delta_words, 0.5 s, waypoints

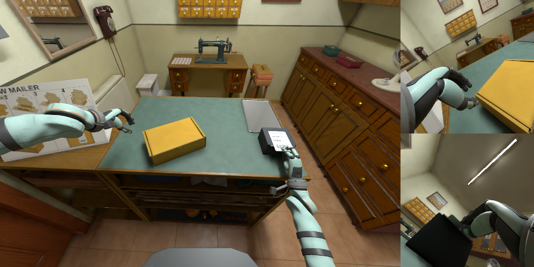R 344 467 362, 5 17 98, 1 -99 17, 0, tips 13 35 104, 19 43 106, 4 44 105. L -261 367 396, 33 92 21, 8 20 -98, 26, tips 13 -20 105, 18 -59 105, 4 -59 105. Base. Head 0 40. Camera 543, 0 71 70, 100 0 0

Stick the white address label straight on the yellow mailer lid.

R up 8 near 6 ccw 1t501514494i497487494m500494497 L right 0 tipaway 0 open 1t500500500i500500501m500500501 B500500500 E501500
